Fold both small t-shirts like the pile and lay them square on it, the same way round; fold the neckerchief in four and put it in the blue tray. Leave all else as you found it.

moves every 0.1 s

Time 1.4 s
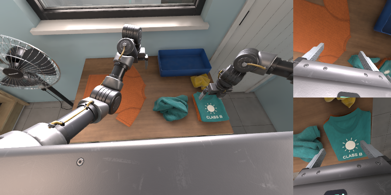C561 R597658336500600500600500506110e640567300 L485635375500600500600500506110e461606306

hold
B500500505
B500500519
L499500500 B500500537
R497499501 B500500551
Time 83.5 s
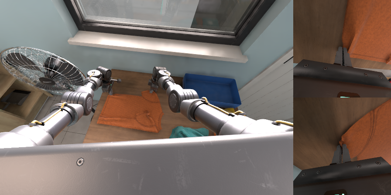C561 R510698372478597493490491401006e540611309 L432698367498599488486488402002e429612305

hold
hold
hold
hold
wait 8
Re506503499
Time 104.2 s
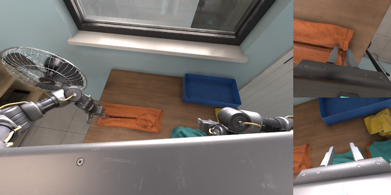C561 R584663304509582557599499485049e640601273 L424698320513599498402513515021e376604281

L503502500
L503501500500500499494
L504502500
L503502499500500500495
L503501499
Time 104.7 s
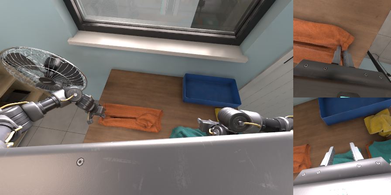C561 R583663304509582557599499485049e639601273 L425698320513599499402513515010e377604281

L502502499499500500497
L503502499
L501502499500500500500
hold
L500502499
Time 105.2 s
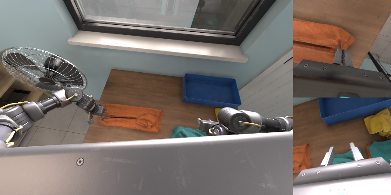C561 R583663304509582557599499485049e639601273 L426698320514599498402514515006e377605282

hold
hold
L500503500
hold
L500502499
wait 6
L500503499
hold
hold
L500502499
hold
hold
hold
L500503499
hold
L500502499
hold
hold
hold
hold
hold
L500503499
hold
hold
L500502499
hold
hold
L500503499
hold
L500502499
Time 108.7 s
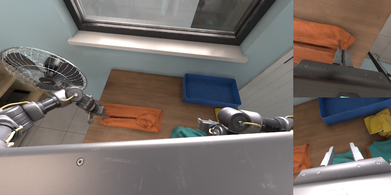C561 R584663304509582557599499485049e639601273 L426698320514599498402514515006e377605281

hold
hold
hold
hold
hold
L500503499
hold
hold
hold
L500502499
hold
hold
hold
hold
hold
L500503499
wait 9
L500500500
L501499499
L501495499501500500500
L502491499501500499495
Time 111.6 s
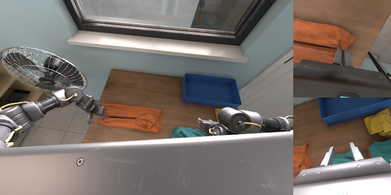C561 R584663303509582557599499485049e640601272 L426697320514599499402514515005e377604281

L502486499502499499500
L504483500502499499500
L506481499503500499500
L509479499503500499500
L513477498504499499500
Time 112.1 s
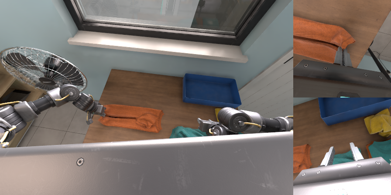C561 R584663304509582557599499485049e640601272 L430687319516599504402515514003e374602280

L517475498504499499500
L520476496503500500500
L522478497503500500500e505494513
L525480497503500500500e507489520
L526482497502499500500e509485526
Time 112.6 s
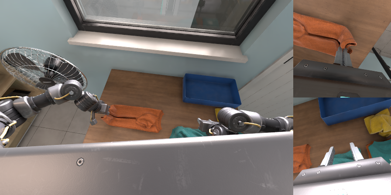C561 R584664304509582557599499485049e640601273 L441676318516598510402514515003e375598285

L528483496502499500500e513484530
L527485496502500501500e517484531
L528486495502500501500e521484533
L529487496e526482535
L530489496501500501500e530481536
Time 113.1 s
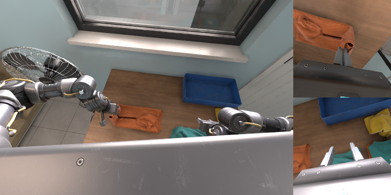C561 R584663304509582557599499485049e640601272 L455669316515598514402513514003e384590301

R500500500 L530491496e534479535
L530493495501500501500e537483531
L530494495500500501500e540485528
L531495495500500502500e543487527
L532496496e546485525
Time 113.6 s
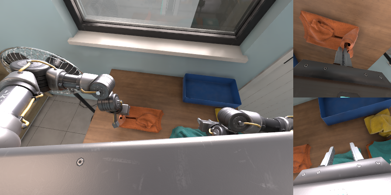C561 R584663304509582557599499485049e640601273 L471666314512598515402510514003e403582317

L532498496500500502500e547487521
L531499496e546490515
L531501495499500502500e547490513
L531503495e546491510
L532504496499500502500
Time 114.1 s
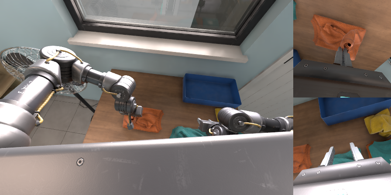C561 R583663304509582557599499485049e640601272 L486666312509599514401507514003e426576325

L531505496499500502500
L531508495498501503500
L530511495498501503500
L528513496498500503500
L527515496497500503500
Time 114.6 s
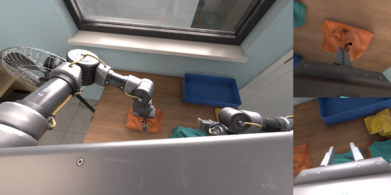C561 R583663304509582557599499485049e640601272 L502671310504599510401503514003e445579324

L526519496497500503500
L523521497497500503500
L518521497496500503500
L513520498496500503500
L508519499497500503500
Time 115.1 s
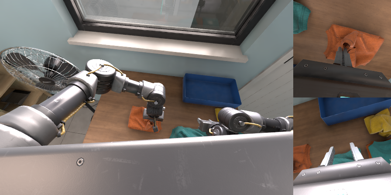C561 R583663304509582557599499485049e640601272 L511682309498600504401498514003e458586319

L506518499498500503500
L504515500498500502500
L502512500498500502500
L501508500
L500505500
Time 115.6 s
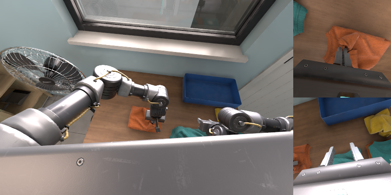C561 R583663304509582557599499485049e640601272 L513688309495600500401495515003e463590316

hold
hold
hold
L503501499500500501500
L506503499
L508505499500500501500
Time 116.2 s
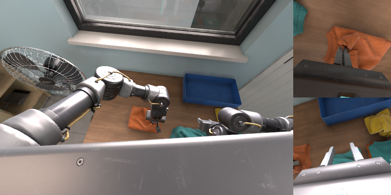C561 R583663304509582557599499485049e640601272 L514689309494600500401494515003e465590315

L508505499500500501500
L507504499501500501500
L507503500501500501500
L504502500
hold
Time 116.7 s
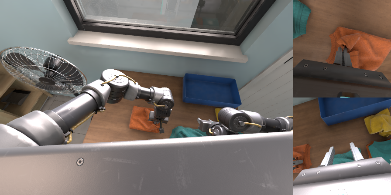C561 R583663304509582557599499485049e640601272 L517691308493600501401493515003e470591312

hold
L500500500
L500500500500500500510
L500500500500500500509
hold
hold
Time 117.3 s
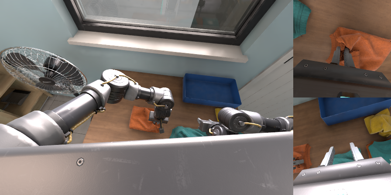C561 R583663304509582557599499485049e640601272 L517691308493600501401493515012e470591312

hold
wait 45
L500500500500500500508
L501499499
L501499499500500500510
L502499499
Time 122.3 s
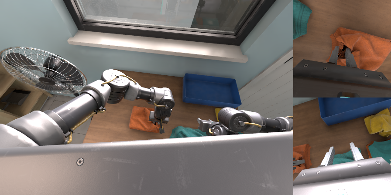C561 R583663304509582557599499485049e640601272 L517691308493600501401493515022e470591312

L503499500
hold
hold
hold
hold
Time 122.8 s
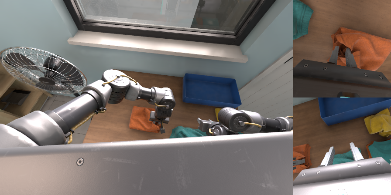C561 R583663304509582557599499485049e640601272 L518691308493600501401493515022e471591312

hold
hold
L504499499500500499500
L509499499499500498500
L513498499499500496500
L515498499499500494503
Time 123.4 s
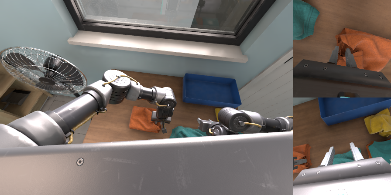C561 R583663304509582557599499485049e640601272 L522690308497600500401497515022e472591312

L513495500500500494500
L511492501501499494500
L509487502502499494500
L508485503502500494500
L505485503502500495500
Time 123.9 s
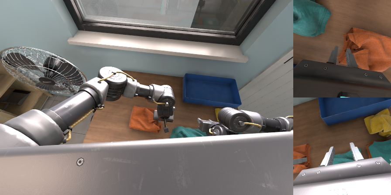C561 R583663304509582557599499485049e640601272 L527685309507600503401506514025e469589314

L503488503502500496500
L501493501
hold
hold
hold
R500498500e499497501 L500498500e499500499
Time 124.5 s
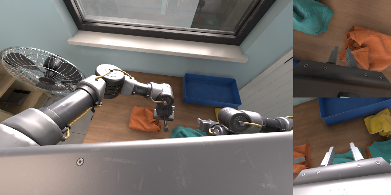C561 R583663304509582557599499485049e640601272 L528682309509599504401509514025e466588316

R500491500e499491501 L500491500e499493499
R499482500e500482500 L499482500e500484499
R499475499e502476498 L500476500e500477500
R499473499e503474497 L500474499e500475501
R500476499e502476499 L500476499e501476500
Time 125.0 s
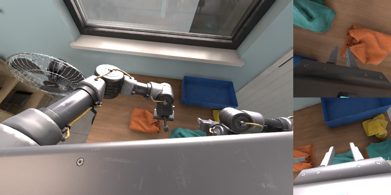C561 R583663303509582557599499485049e640601272 L528681309509599504401509514025e466589316

R500482500e497482503 L500482500e501480499
R500490501e496490503 L500491500
L500497500
hold
hold
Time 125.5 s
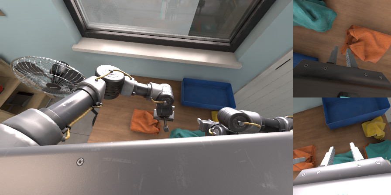C561 R583664304509582557599499485049e639601273 L528683309509599504401509514025e466589315

hold
hold
B500500502
B500500511
B500500524
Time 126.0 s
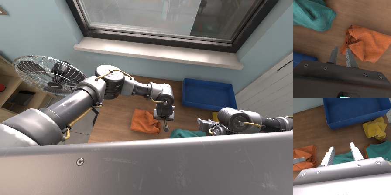C561 R583664304509582557599500485049e639601273 L528682309509599504401509514025e466589316

B500500537
R498500501 L498500501 B500500548
B500500557
R498500501 L498500500 B500500564
B500500570
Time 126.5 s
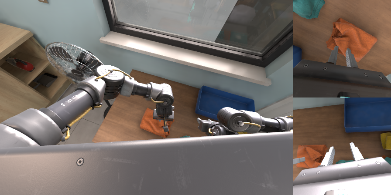C561 R583664304509582557599499485049e641601269 L527683309509599504401509514025e468589316

B500500574
B499500575
B499500571
B500500568
B500500563
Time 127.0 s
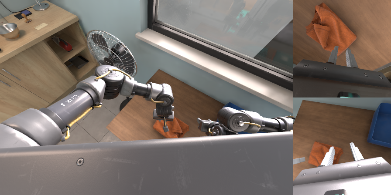C561 R583664304509582557599499485049e641601269 L527683309510599504401509514025e468589316

B500500553
B500500544
B499500531
R501499499 B499500518
R501499498 L501499499
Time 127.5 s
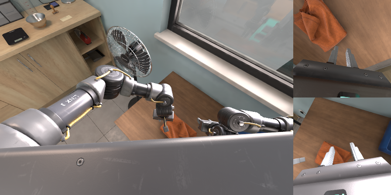C561 R583663304509582557599499485049e640601272 L528683309510599504401509514025e466589316

R501500498
hold
hold
L500500500
hold
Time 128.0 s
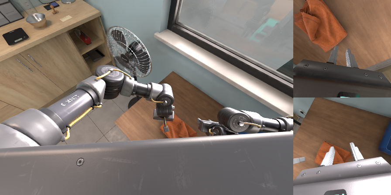C561 R583664303509582557599499485049e639601272 L528682309509599504401509514025e466588315

hold
hold
L499500499499492499503
L497501499498485497504
L495501499497480496500
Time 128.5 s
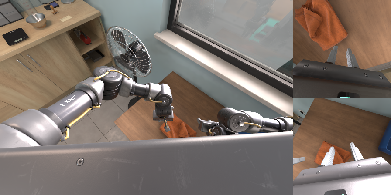C561 R583664303509582557599500485049e639601272 L527683309511599504401511501029e464590315

L495501499497480496500
L496501499497480496500
L497502498497481496503
L498501498497480496500
L497501498497480497500
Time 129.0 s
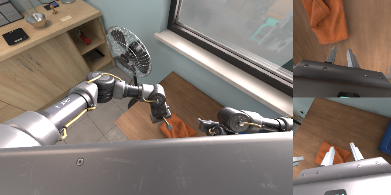C561 R583664303509582557599500485049e639601272 L525683308517598503408517466032e456595315

L497501498497481496500
L497502499497481496503
L498502498497480496500
L498502498497480497500
L498502498497481497500
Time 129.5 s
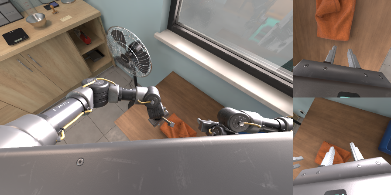C561 R583664303509582557599499485049e639601272 L524684307522598505426520436035e450601312

L498502499497481496504
L498501499497481496500
L499501498497480496500
L499502499497480496500
L499502499497481496500e492509494
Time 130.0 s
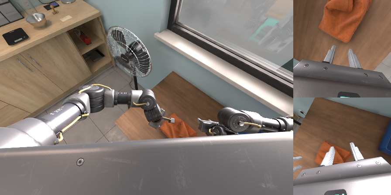C561 R583664303509582557599499485049e639601272 L524685307526596508454520414039e445607308

L499502499497481496500
L499502499497480496503
L500502499496481496500
L500502499494482496500
L499502500494482495500
